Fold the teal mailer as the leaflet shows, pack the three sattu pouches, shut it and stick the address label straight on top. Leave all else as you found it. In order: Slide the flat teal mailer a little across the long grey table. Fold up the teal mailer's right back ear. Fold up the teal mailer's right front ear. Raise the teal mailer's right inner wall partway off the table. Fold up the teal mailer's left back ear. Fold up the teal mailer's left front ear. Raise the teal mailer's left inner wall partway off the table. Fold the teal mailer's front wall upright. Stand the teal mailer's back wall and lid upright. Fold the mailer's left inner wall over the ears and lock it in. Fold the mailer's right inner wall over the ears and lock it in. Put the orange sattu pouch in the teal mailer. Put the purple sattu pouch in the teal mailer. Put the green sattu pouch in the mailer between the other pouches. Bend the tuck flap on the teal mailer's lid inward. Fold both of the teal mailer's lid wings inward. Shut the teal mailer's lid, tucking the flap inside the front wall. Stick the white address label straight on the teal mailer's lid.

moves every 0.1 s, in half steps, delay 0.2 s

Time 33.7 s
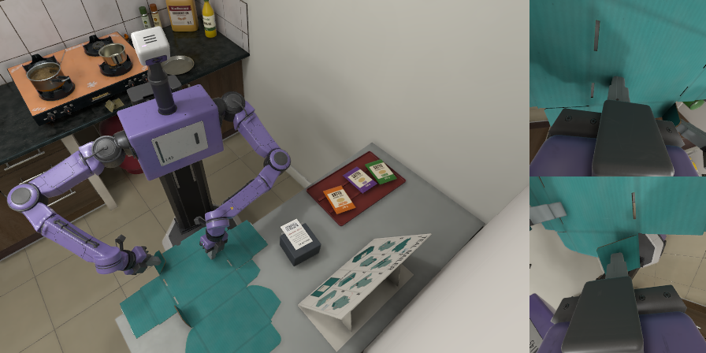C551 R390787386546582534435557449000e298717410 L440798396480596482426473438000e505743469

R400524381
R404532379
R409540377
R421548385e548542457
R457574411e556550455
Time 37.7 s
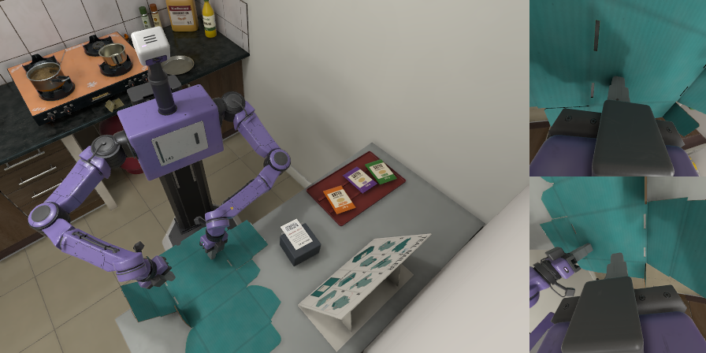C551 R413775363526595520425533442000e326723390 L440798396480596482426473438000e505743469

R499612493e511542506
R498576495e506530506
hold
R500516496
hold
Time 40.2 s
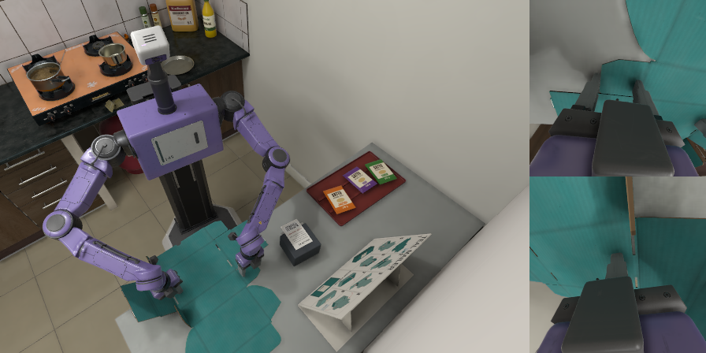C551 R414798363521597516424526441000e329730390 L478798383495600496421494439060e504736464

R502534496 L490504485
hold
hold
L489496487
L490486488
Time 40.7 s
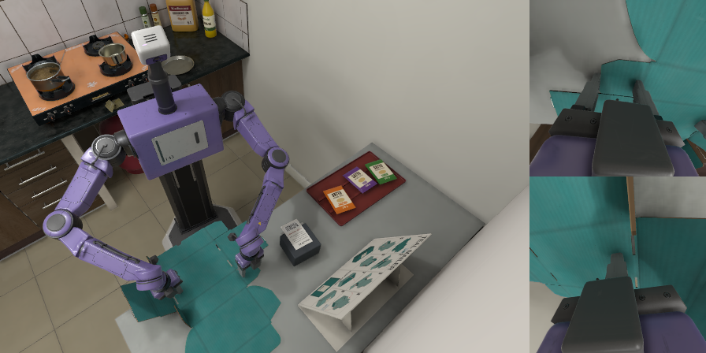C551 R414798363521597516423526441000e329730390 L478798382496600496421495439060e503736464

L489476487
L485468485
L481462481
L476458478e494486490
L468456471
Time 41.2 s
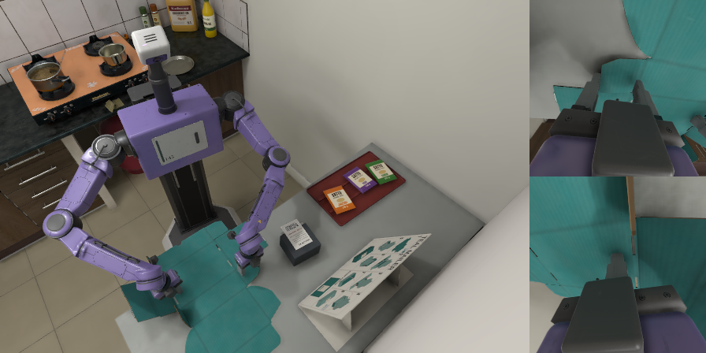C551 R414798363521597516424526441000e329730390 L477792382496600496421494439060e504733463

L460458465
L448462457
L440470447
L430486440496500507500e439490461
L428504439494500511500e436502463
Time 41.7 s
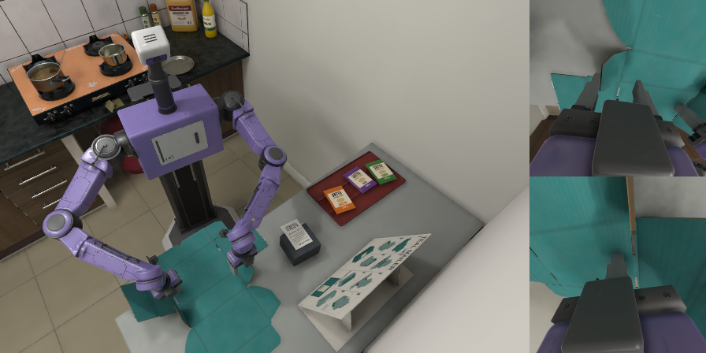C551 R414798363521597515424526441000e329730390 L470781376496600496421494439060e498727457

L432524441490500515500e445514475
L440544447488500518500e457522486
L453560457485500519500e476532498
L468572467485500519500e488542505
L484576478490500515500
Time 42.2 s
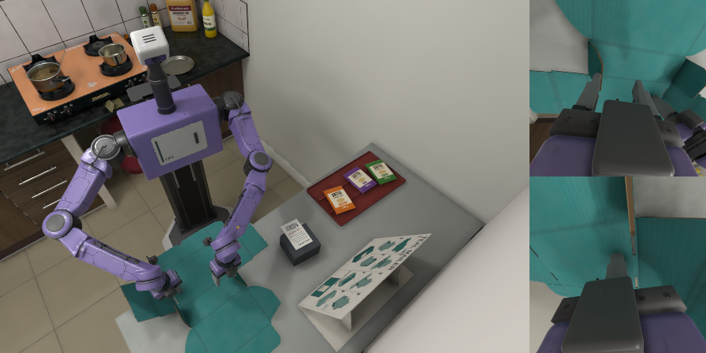C551 R414798363522596516424527441000e329730390 L455782365487599489421483441058e486728451

L488556480492500511500
L491542486
L496526495498498504460
L496496525497498505460
L496470559494500511460e593520554
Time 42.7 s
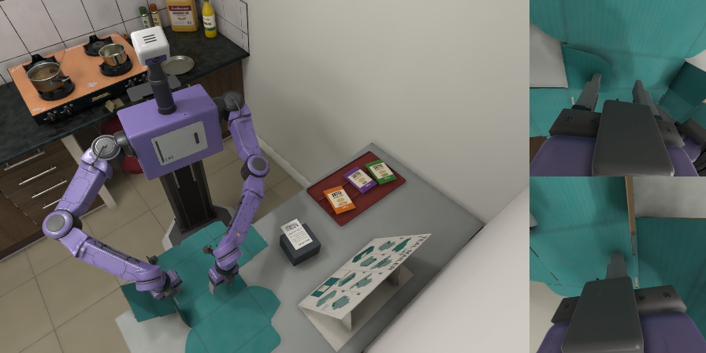C551 R414798363521596516424527441000e329730390 L452793363480597484423474442050e484734452

L499462599491500513480e628526587
L508472625490500515500e630532610
L513488638490500515500e620528623
L515498642491500518500e602526631
L512508643491502518500e587522639
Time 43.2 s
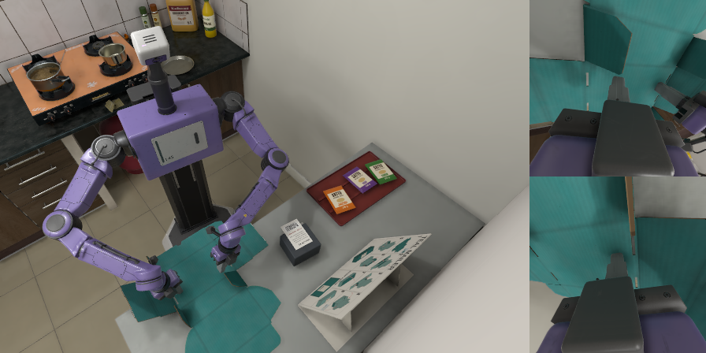C551 R414798363521596516424527441000e329730390 L452787381473594477426465443000e503738464

L512516643492502516500e572518645
L512522643492502516500e558512651
L513524641492500516500e547500659
L511530637491500518500e533488658
L506536625492500516500e522480650
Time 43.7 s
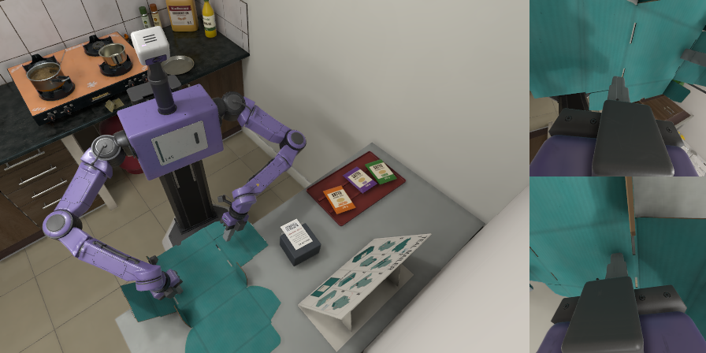C551 R414798363521596516424526441000e329730390 L455789416461587468431450448000e525742501

L492562591493502512500e504496604
L480586550e491520552
L478578516
L487546500
hold
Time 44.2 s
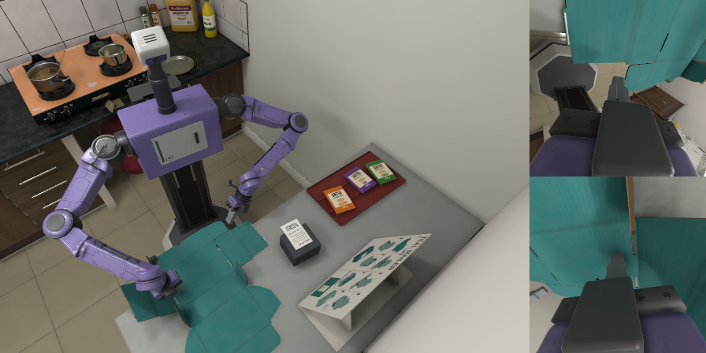C551 R414798363521596516424526441000e329730390 L454800435455582464435442451000e527741521

hold
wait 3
L502504492
L504504488
L505506487
hold
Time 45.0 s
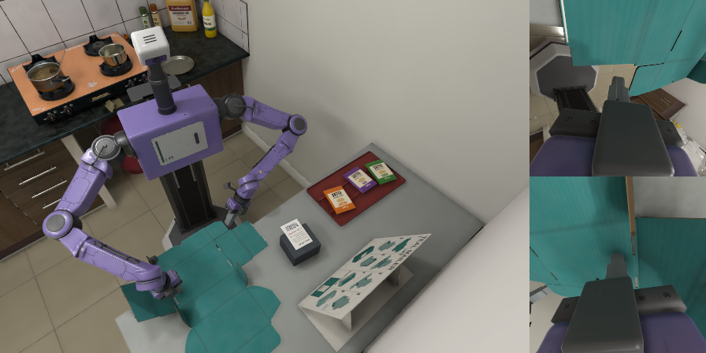C551 R414798363521596516424526441000e329730390 L452803435455582464435442451000e526744521

hold
hold
L493502483
L485496474
L483478473
L486458479
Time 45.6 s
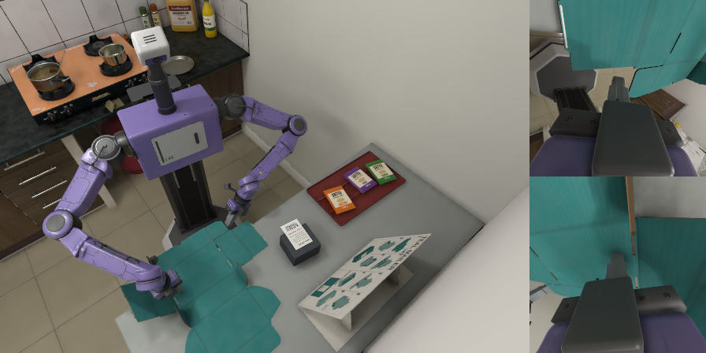C551 R414798363521596516424526441000e329730390 L453803434455582464435442451000e526744520

L487440482e504490480
L476432473e501496469
L460436460e494506447
L448444449e487512427
L438462442e478518414
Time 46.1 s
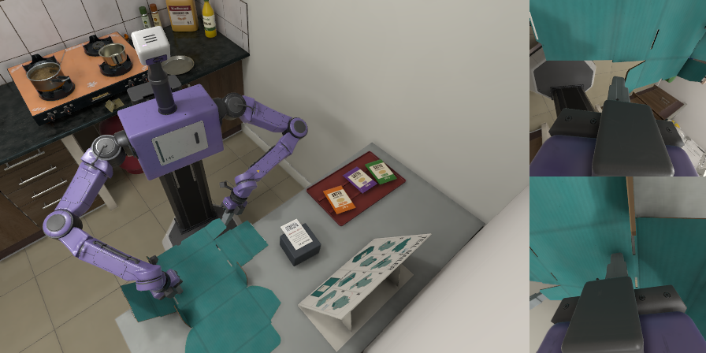C551 R414798363521597516424526441000e329730390 L448792430455582465435443451000e526744512

L434480437e468524411
L433506439e461530416
L434526440e455534426
L442538447e455532440
L450542453e456530454
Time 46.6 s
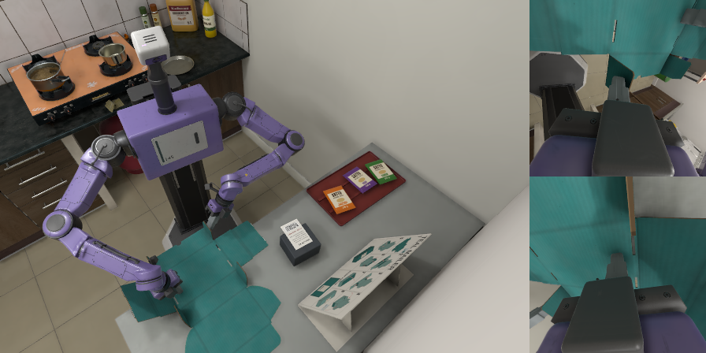C551 R414798363521596516424526441000e329730390 L434786419455582465435443451000e519749494

L468542467e468526474
L484542480e480522491
L497536489
L505518496
L528476515
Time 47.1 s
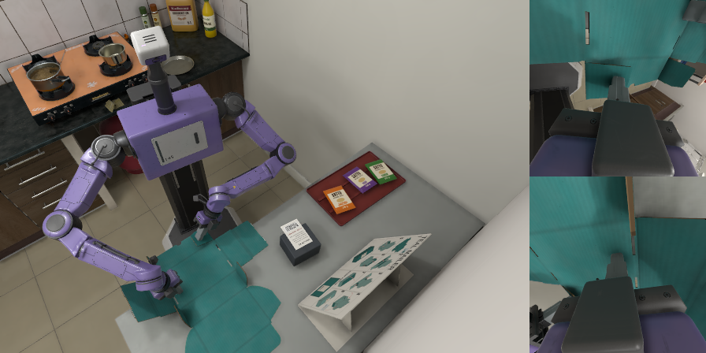C551 R414798363521596516424526441000e329730390 L425794413455582465435443451000e512755488

L556438535e549460544
L587430558e569444580
L607452571e568442611
L622488577e561440637
L630508576502502501500e548434648
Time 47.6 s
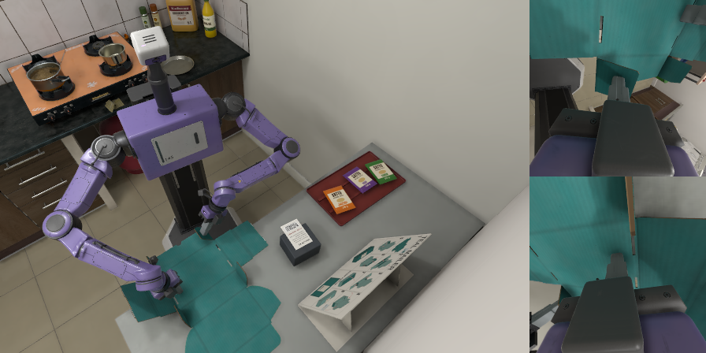C551 R414798363521596516424527441000e329730390 L435786420455582464435442451000e522747500

L635526570e533430647
L635532565e519424635
L635540561e506426621
L627546552
L593572520
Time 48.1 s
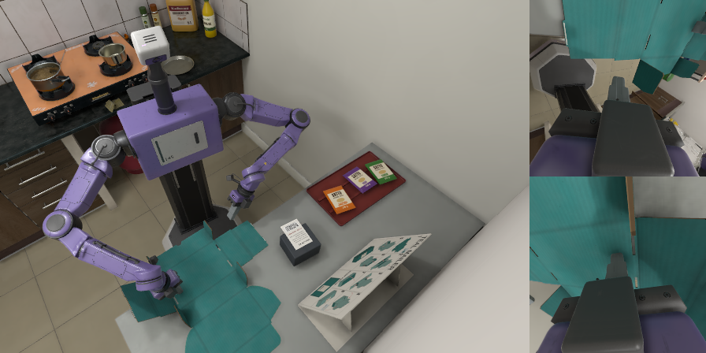C551 R414798363521596516424526441000e329730390 L460788435454581464435442451000e529735525

L556592489
L522580476
L509544480
hold
hold
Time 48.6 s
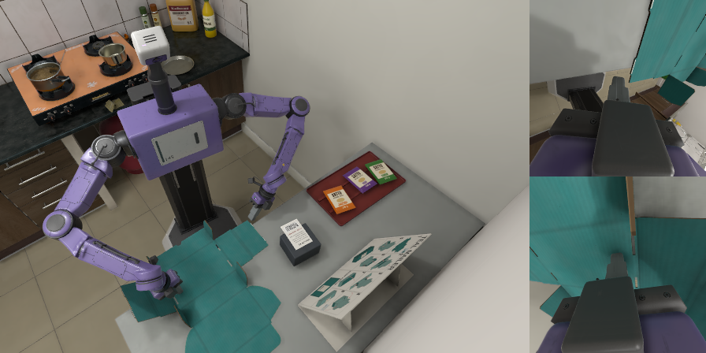C551 R414798363521596516424526441000e329730390 L478803439454581465435442451000e529732533

hold
L491500484
L479496475
L479478475
L487458482
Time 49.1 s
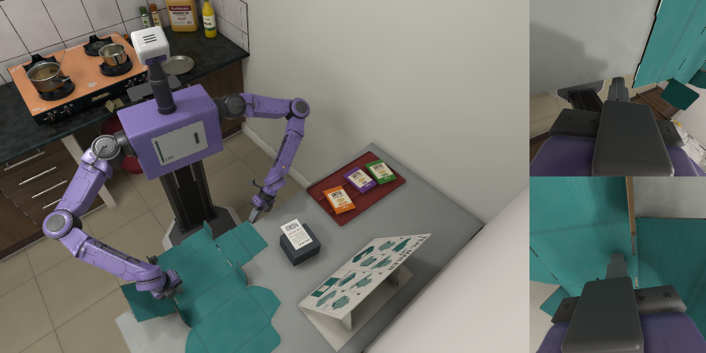C551 R414798363521596516424526441000e329730390 L477803439454582465435442451000e529733532

L496436482e504488497
L493422471
L484410458
L474404443
L459406433
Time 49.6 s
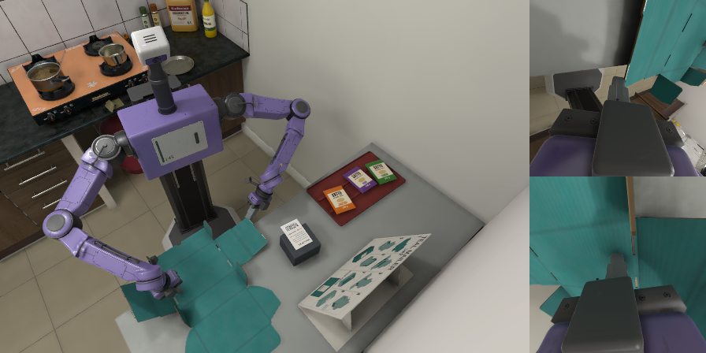C551 R414798363521597516424526441000e329730390 L475794436454582465434443451000e529731531

L448412423e503516413
L436426416e496522393
L427438411e487524380
L419458405e479520373
L414474402e468518369
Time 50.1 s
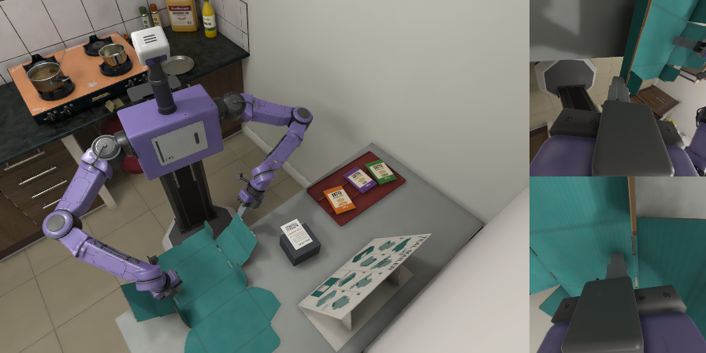C551 R414798363521596515423526441000e329730390 L464772422454582465434442451000e530733511

L413494399e455518372
L420502408e453514389
L466470448e479490441
L514432496499500497500e510464494
L525422518498512487500
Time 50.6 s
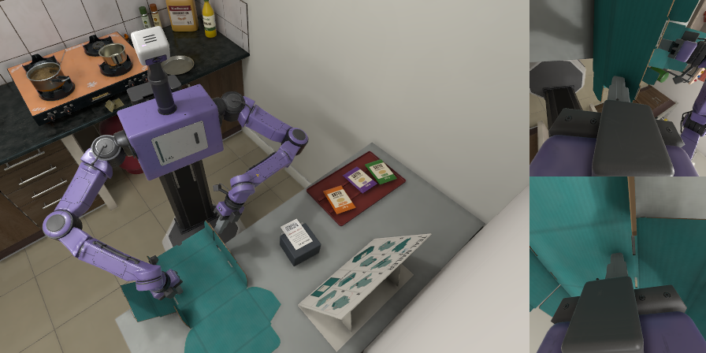C551 R414798363521596516423526441000e329730390 L447767405454582466434443451000e523736489

L499448515497528476500
L459482496496542464500
L438502485498550458540e456468413
L432516484498554453540e443472406
L435524486496554452540e438476412
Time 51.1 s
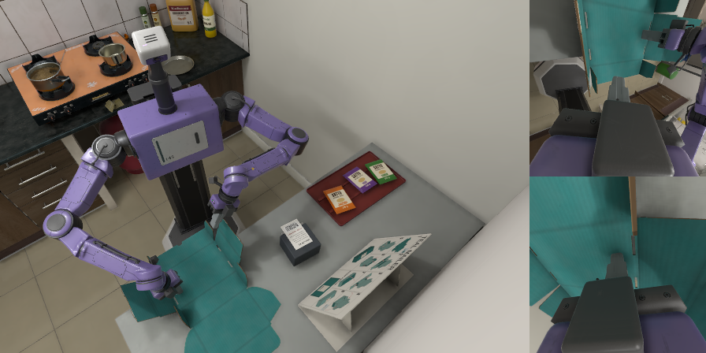C551 R414798363521597515423526441000e329730390 L445755406460586469422450461000e522728482

L439536490494554452540e438480424
L445546493493554453540e435482431
L452556497496554452524e438492442
L459564501496554452500e439498449
L461566504496554452500e436504454
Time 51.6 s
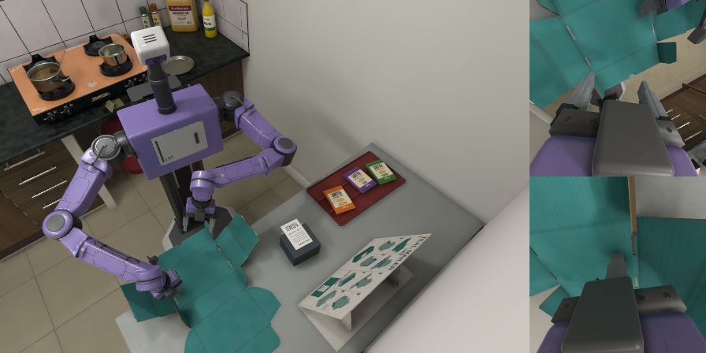C551 R414798363521596516423526441000e329730390 L431761405482596477402481500080e509723464

L461568504493554453500
L459568505495554454500
L460570503495554454500e427512463
L461570504496554452500e425514467
L462570503495554454500e426516472
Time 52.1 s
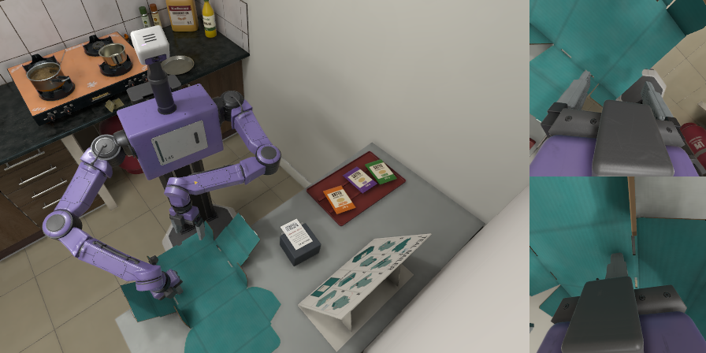C551 R414798363521596516423526441000e329729390 L420776407510596474412521543094e491723452

L471574496494548456500e432520479
L483580484491540461500e443528488
L512598461487526468500e460544499
L535604444484512478500e478548507
L538580450488504489500
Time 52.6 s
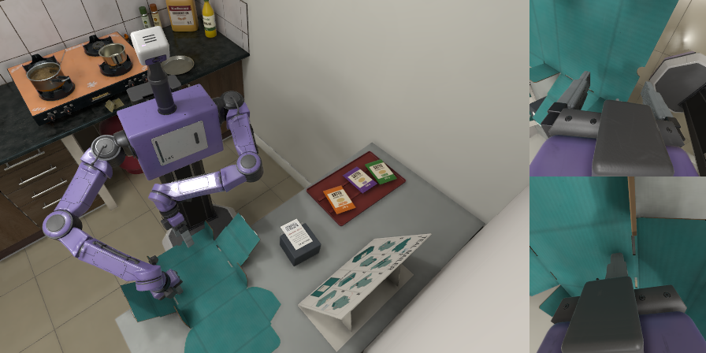C551 R414798363521596516424527441000e329730390 L414791408529587461445549568094e477728448

L523544469493500496500
hold
hold
hold
L505498491504502505500
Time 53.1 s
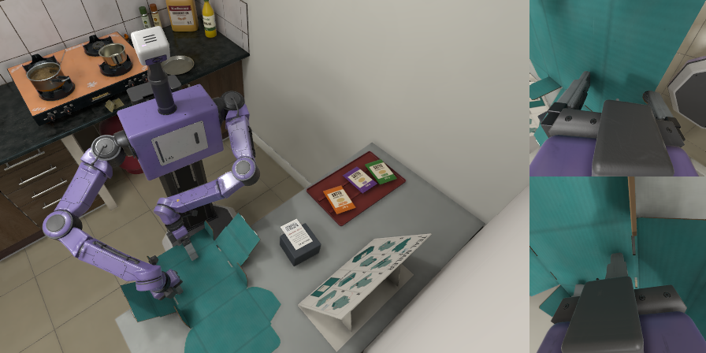C551 R414798363521596516424526441000e329730390 L418803401535582454451558565094e476733449

L507490490508504506500
L509482487515502510500
L509476487519502515500
L511472483525500518500e530492507
L516470479529500522500e532494508
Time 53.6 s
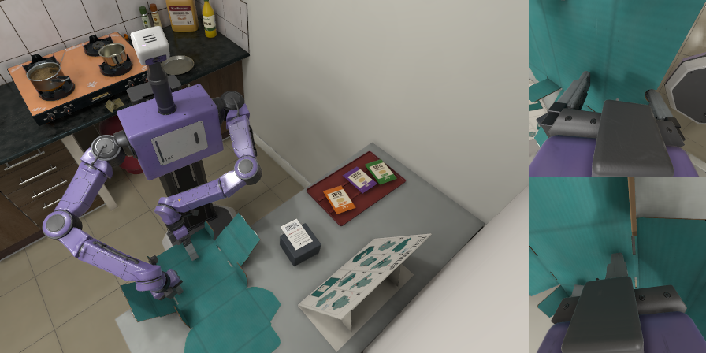C551 R414798363522596516424527441000e329730390 L419801401531585458450552569094e478732449

L519472474532500524500e529496509
L522474467532500524500e525498509
L528480460531500523500e517502507
L531486455529498522500e509504505
L534498453526498519500e501506503
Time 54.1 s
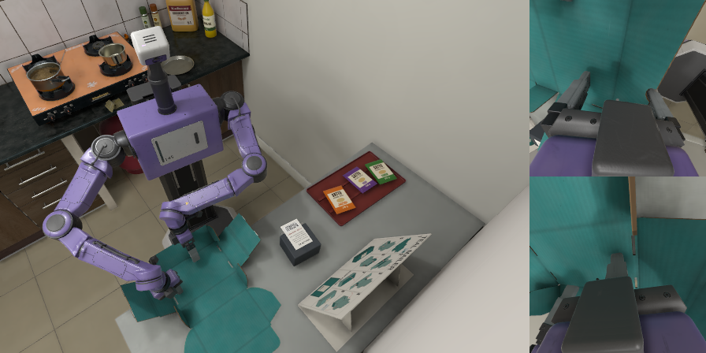C551 R414798362522596515423527441000e329730390 L421794398515596478444526578094e484730451

L535508451523498517500e493510501
L533522454519500515500
L529532459516500513500
L520540470
L513540480505500503500
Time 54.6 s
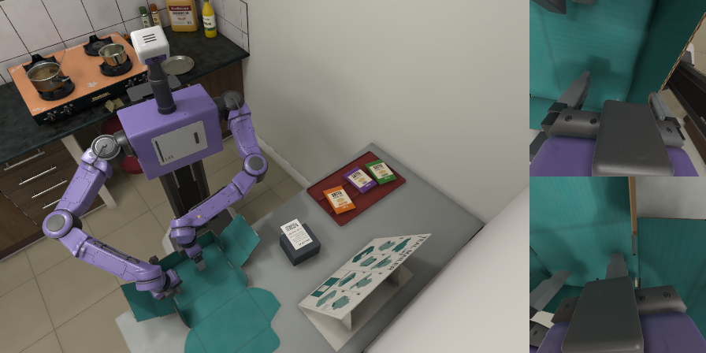C551 R414798362522596515423527441000e329730390 L426793391502600497441503581094e484731451

L508546489504500502500
L507552490505500503500e488526505
L507546490
L507540490505500503500
hold
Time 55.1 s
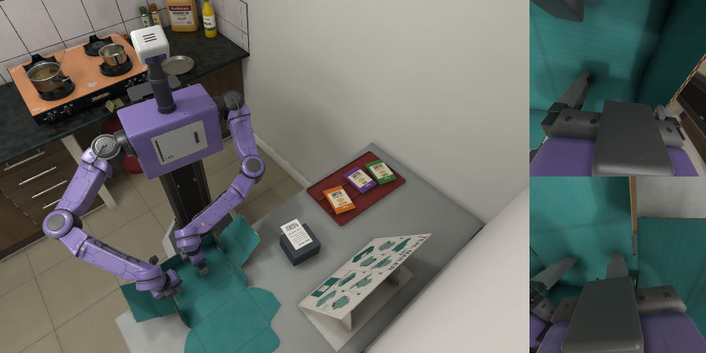C551 R414798362522597515423526441000e329730390 L427798389499600501441499581094e481734451

hold
hold
R499486497
R501442498504494502500
R504412497498476504500e497466494
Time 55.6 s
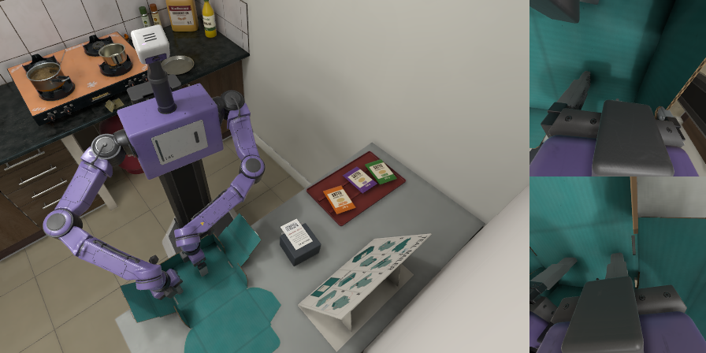C551 R414798363521597515423526441000e329730390 L427798389500600499441501581094e481735451

R505408491492454502500
R508424489489436503500
R510434485489432503540
R512442477488432505540e532482487
R515454467486432504540
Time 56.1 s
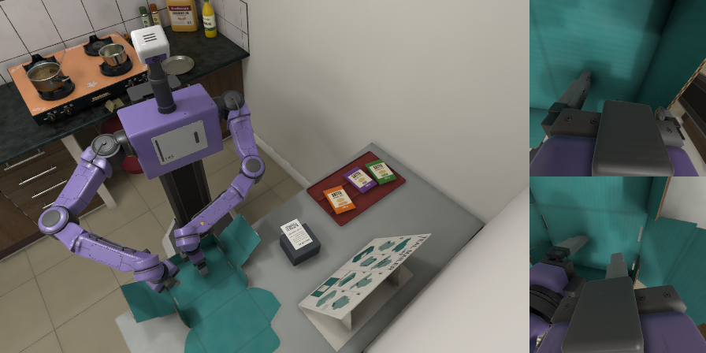C551 R415779363515598515446520418000e330723388 L427798389500600499441501581094e481734451

R520472450486430504540
R525488436489430503540
R526502426488432505524e560506489
R527508419486432504500e564510491
R528512418486432504500e561514496
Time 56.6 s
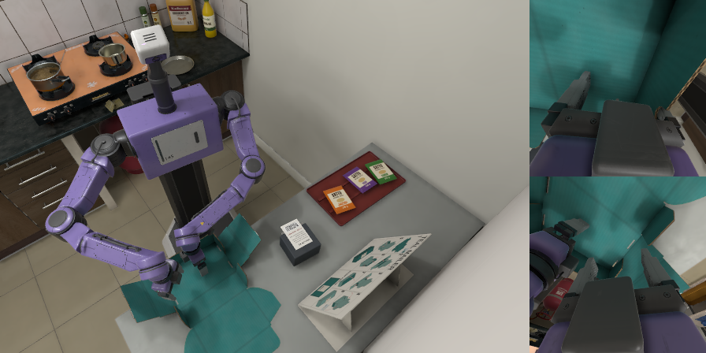C551 R418771355505599510494510401094e341721385 L427798389500600499441501581094e481734451

R528516418487434502500e563512497
R524532425487440502500e555518500
R520556436490452502500e543528505
R512596456493470501500
R506622476497486501500
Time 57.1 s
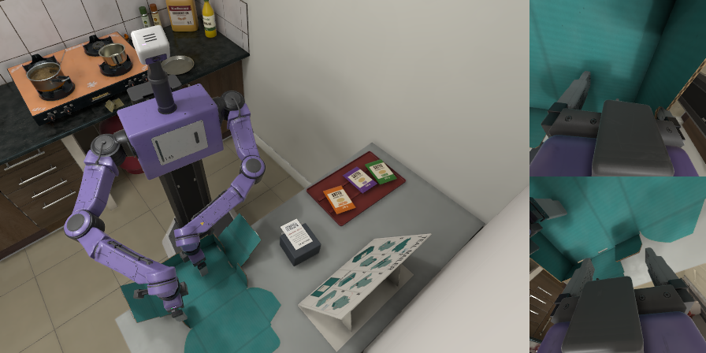C551 R423773341500600502537502407094e352723384 L427798389500600499441501581094e481734451

R502604488
R500562491
hold
hold
hold
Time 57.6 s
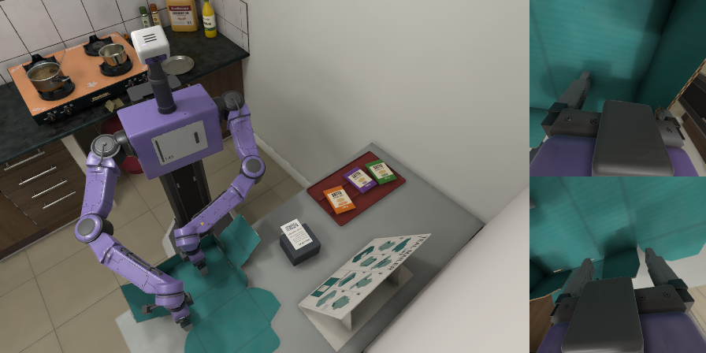C551 R423789339500600500546500411094e356730386 L427798389500600499441501581094e481734451

hold
hold
R502510488
R503514486
R504516484
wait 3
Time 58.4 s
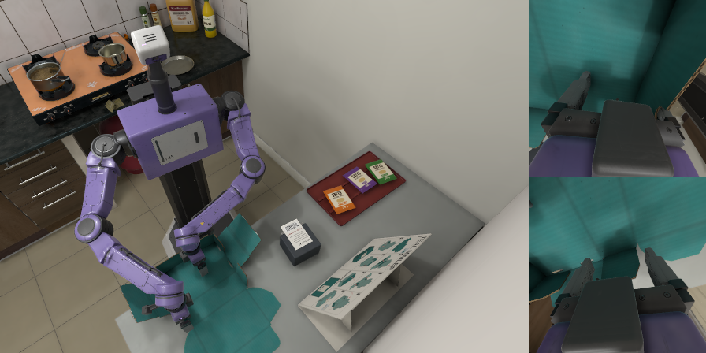C551 R423790338500600500546500411094e356730386 L427798389500600499441501581094e481734451

R492508502
R484504514e463506501
R478494520e454502501
R481482515e462496500
R481476515e464488499
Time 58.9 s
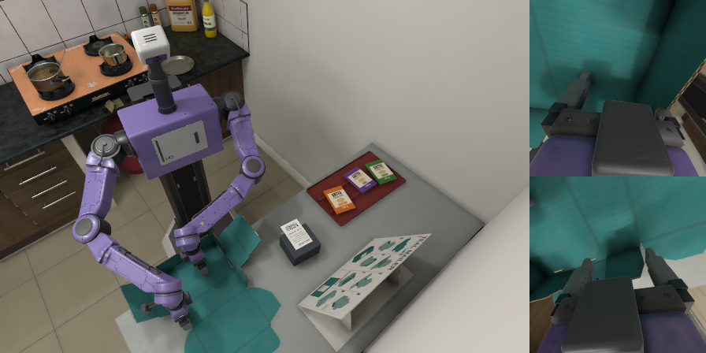C551 R421789341500600499546499411094e351731386 L427798389500600499441501581094e481735451

R476474519e462486500
R471472525504498502500e456488502
R465474531504496502500e452482501
R462478537504494502500e448484504
R460484537504492502496e446488508
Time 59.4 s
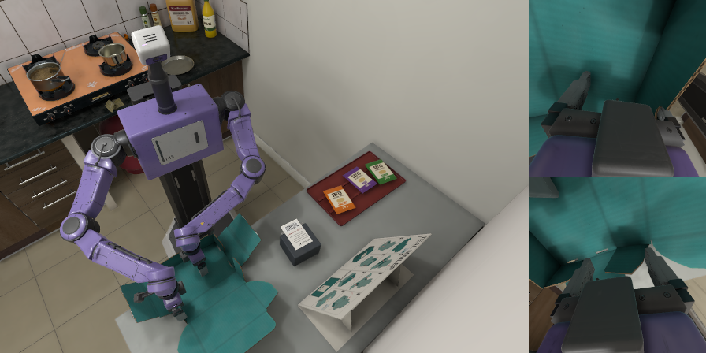C551 R417781347501600498547498412094e342728386 L427798389500600499441501581093e481734451

R461492538504488502500
R465502536504484502492
R470512531504482502500
R472520528504484502500
R475522521504488502500
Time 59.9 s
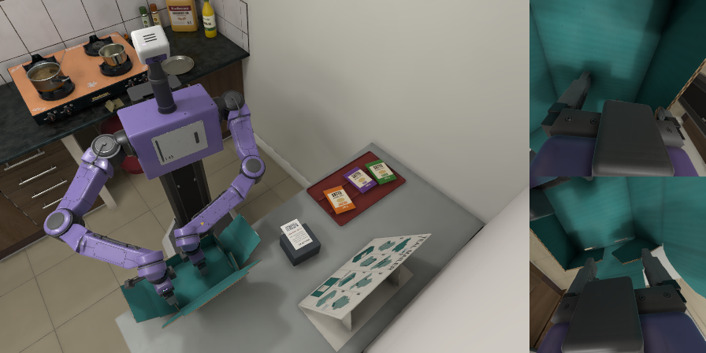C551 R409778356501600498554498416083e333726388 L427798389500600499441501581093e481734451

R480524516504494502493
R488526505
R496528498
R499526493
hold
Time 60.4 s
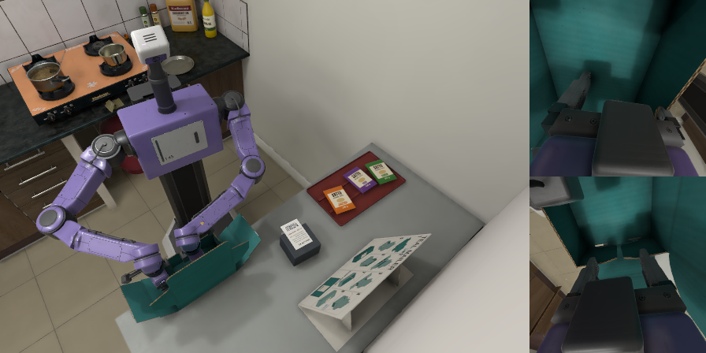C551 R405780362501600498559498420075e326726390 L427798389500600499441501581094e481734451

hold
hold
L506512494
L504482497
L502432501508498506500e520468497
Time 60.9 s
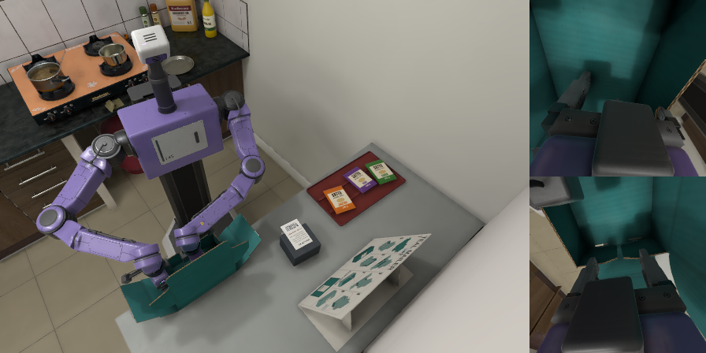C551 R405780362500600498559498420075e326726390 L427798389500600499441501581094e481734451

R499524493504500502500 L502380505504496505500e526444494
L503350511502494501500e527424492
L511356513499490497500e530416495
L536392522501472498500e547428509
L564436532502450501500e573448530
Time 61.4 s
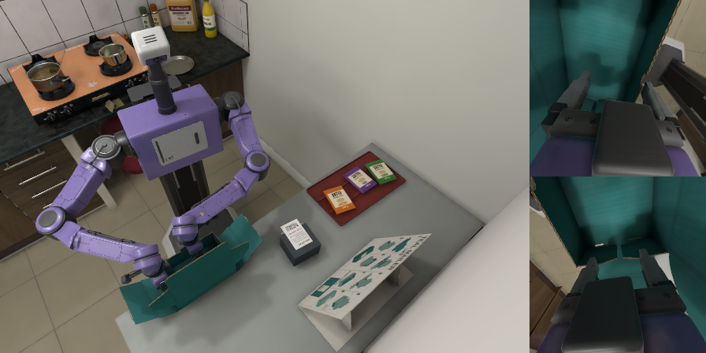C551 R405780362501600499559499419075e326726390 L428775391500600500439500579094e487723450

L590468543502432501500e587462544
L601482549502424501500e592464556
L602486550503422499500e589466563
L603488548504422502500e583468569
L605490549504424502500e579472576
